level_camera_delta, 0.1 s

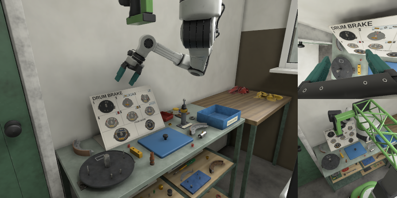R -130 166 881, -55 83 -1, 57 38 73, 94. Base. Camera 1313, -1 29 96, 100 3 0

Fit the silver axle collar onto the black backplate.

R529514527500502496463 B500500500
